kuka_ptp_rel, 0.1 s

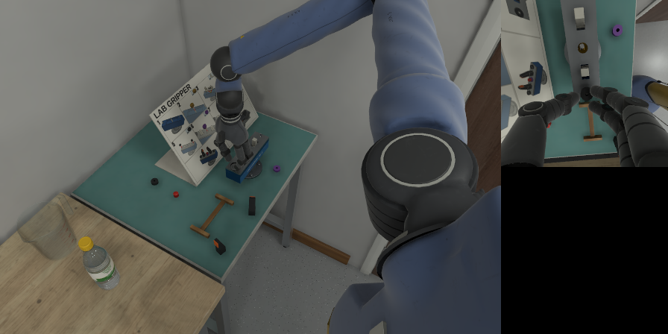R joints 71 107 -99 112 -63 -5 -43, 325 -773 130, -1 1 -100, -74 67 1, 16, tips 0 -20 176, 15 19 178, -15 18 178. Torso joints 915. Base. Camera 313 60 1071, -4 -65 -76, -100 5 0

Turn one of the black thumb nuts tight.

PTP_REL {A1 -1.21, A2 -0.08, A3 0.76, A4 0.04, A5 0.52, A6 0.22, A7 -10.06}
GRIP(16.1)
SET_torso({t1 0.9})
